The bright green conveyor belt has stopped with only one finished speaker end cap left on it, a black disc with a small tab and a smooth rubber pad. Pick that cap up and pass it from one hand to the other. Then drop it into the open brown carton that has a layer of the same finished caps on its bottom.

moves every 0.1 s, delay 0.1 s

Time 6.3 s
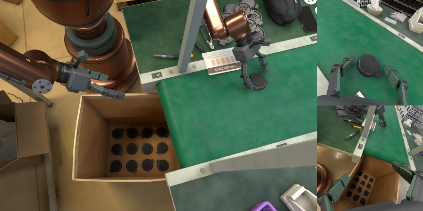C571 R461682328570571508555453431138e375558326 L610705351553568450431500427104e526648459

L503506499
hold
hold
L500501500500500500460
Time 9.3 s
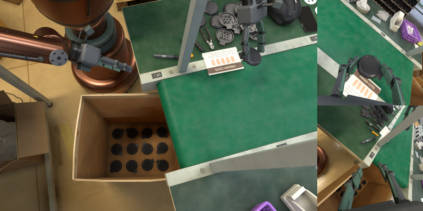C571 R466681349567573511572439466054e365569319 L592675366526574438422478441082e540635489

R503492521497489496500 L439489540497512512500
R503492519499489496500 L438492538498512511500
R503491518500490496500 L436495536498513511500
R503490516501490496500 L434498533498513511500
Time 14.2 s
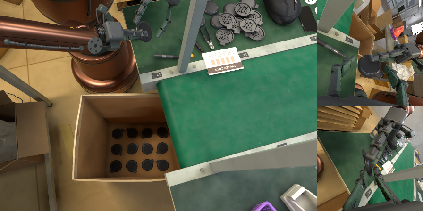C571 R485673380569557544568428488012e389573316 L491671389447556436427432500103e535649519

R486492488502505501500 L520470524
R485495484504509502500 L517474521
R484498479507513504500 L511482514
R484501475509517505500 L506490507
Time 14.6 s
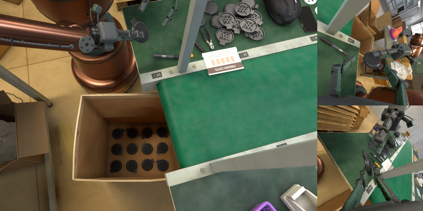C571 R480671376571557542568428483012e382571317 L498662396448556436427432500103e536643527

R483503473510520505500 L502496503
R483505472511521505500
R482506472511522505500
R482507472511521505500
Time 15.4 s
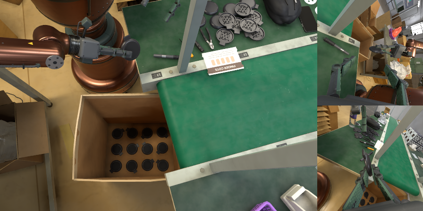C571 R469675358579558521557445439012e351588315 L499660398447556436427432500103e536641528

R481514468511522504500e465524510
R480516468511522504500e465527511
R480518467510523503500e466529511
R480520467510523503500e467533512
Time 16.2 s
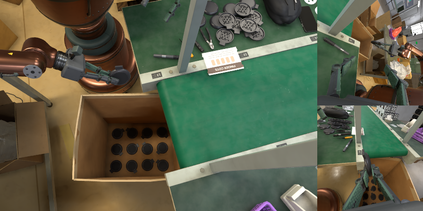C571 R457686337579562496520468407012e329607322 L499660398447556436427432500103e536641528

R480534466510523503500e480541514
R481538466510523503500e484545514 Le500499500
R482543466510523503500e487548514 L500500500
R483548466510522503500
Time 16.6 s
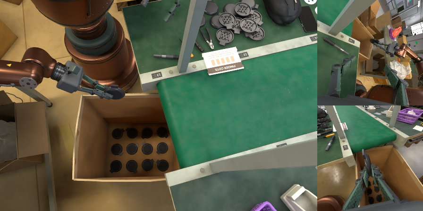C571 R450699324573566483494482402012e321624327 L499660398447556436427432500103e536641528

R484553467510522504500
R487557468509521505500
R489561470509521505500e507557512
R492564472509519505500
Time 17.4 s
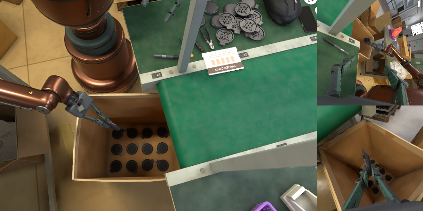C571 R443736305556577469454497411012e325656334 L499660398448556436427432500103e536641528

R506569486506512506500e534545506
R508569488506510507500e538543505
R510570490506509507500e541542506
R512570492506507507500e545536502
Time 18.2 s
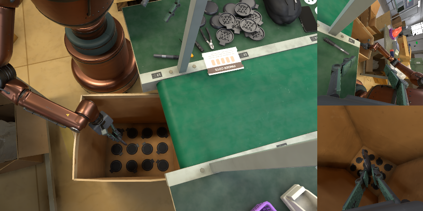C571 R449782297537588470436501423012e351683337 L499660398448556436427432500103e536641528

R512543500503503504500
R508529500502501503500
R504515500
R502506500500500501500
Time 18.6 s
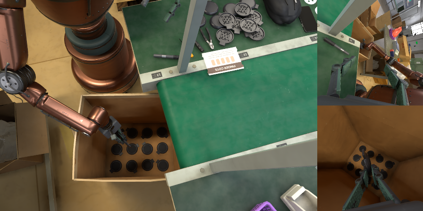C571 R454798297531591473433501426012e364689339 L499660398448556436427432500103e536641528

hold
hold
hold
R500499500500500500518
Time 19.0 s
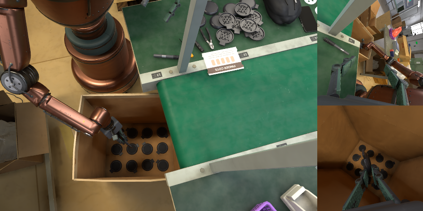C571 R454800297530591473433500426012e366690339 L499660398447556436427432500103e536641528

hold
hold
hold
hold
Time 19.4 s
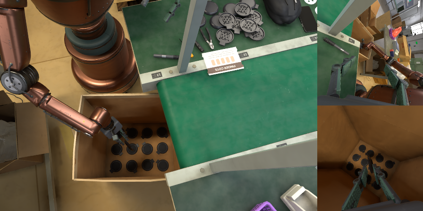C571 R454800297530591473433500426026e366690339 L499660398447556436427432500103e536641528

hold
R499500500500500500540
R498496501
R497489502
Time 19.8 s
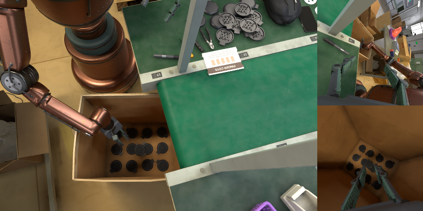C571 R454799297530591473433500426032e366690339 L499660398447556436427432500103e536641528

R495476504
R493464506
R491451508
R489443511
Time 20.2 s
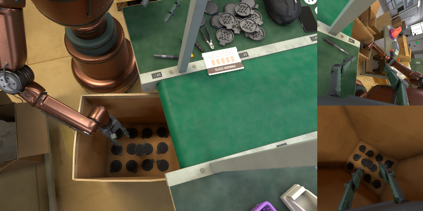C571 R452792298530591473433500426068e358686338 L499660398447556436427432500103e536641528

R488437511
R487435512
R487435512
R487435512
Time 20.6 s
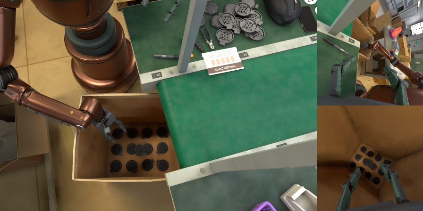C571 R449774301530591473433500426070e350680335 L499660398447556436427432500103e536641528

R487435512
R487435512
R488437512
R489442511
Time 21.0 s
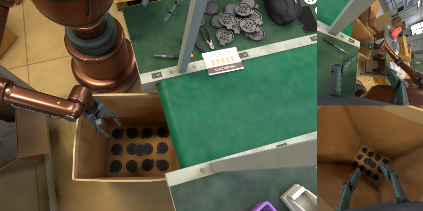C571 R445753305531591473433500426070e341669331 L499660398447556436427432500103e536641528

R490452509
R493464507
R496478504
R498489502
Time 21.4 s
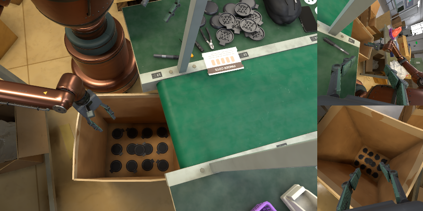C571 R441736308530591473433500426070e335659328 L499660398447556436427432500103e536641528

hold
hold
hold
hold
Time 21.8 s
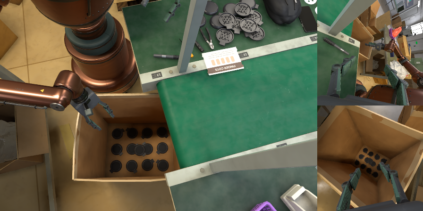C571 R441733309530591473433500425070e335658328 L499660398447556436427432500103e536641528

hold
hold
hold
hold
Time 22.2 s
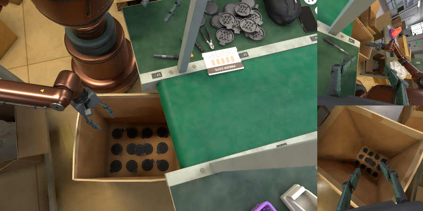C571 R441733309530591473433500426070e335658328 L499660398447556436427432500103e536641528

hold
hold
hold
hold
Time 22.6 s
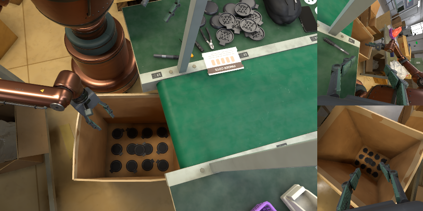C571 R441733309530591473433500426070e335658328 L499660398447556436427432500103e536641528

done
